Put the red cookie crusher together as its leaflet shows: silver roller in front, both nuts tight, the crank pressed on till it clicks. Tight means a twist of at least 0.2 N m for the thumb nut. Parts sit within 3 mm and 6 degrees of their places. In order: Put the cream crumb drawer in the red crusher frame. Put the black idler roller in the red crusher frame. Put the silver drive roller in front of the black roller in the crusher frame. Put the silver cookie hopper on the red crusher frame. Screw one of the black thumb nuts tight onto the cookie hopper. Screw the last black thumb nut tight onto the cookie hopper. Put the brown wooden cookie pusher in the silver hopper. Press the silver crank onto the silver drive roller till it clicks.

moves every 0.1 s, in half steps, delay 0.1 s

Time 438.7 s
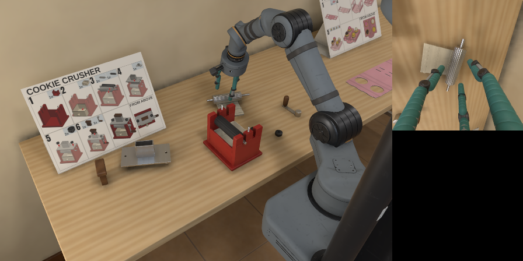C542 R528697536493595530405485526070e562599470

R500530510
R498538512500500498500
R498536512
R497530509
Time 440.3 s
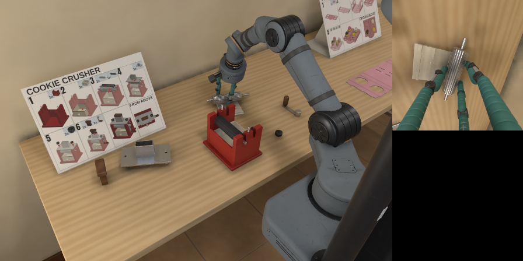C542 R527707539494595529405486526054e559606475

R500470500
R500456502
R500454498
R500464498
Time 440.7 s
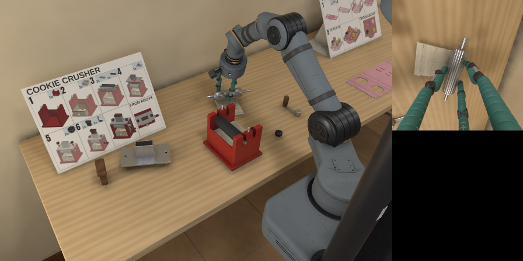C542 R527701539494595529405486526054e560603473

R498478500
R500490502
hold
hold
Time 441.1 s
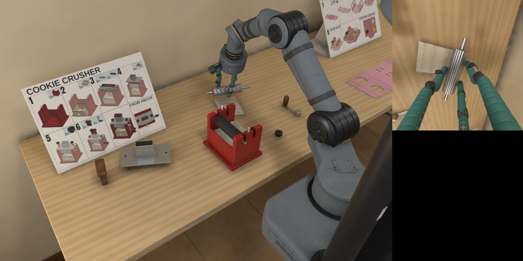C542 R527697539494595529405486526054e560601472

hold
R499486496498492502500
R499472494496482503500
R502458490494474501500
R503454481492468501500
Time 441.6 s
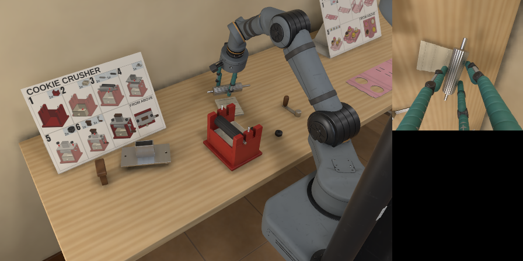C542 R527694539491596528403485520054e562600472

R500452474490464504500
R501454467491464506500
R502458461493464507500
R501460457493462507500
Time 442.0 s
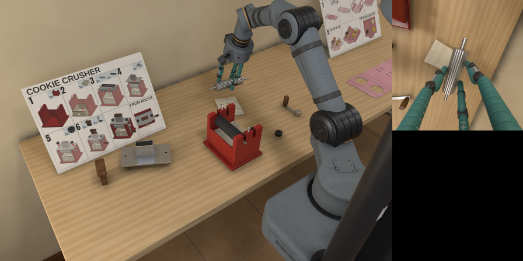C542 R527685534483597518402483496054e567597470

R503462455493464507500
R503466455493464507500
R503470453495464509500
R502470451495464509500
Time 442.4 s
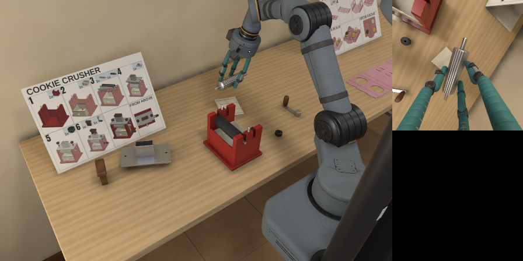C542 R528677525473596508407477470054e573593467

R504472449496464511500
R504474449496464511500
R504476449498464512500
R504476447498464514500
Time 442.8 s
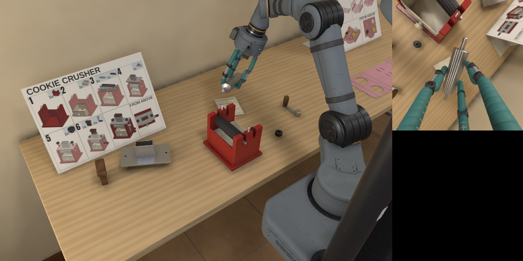C542 R528671514465594498421469448054e579590463

R506478446498464514500
R505480444498464514500
R504484447500466514500
R503484445501466516500
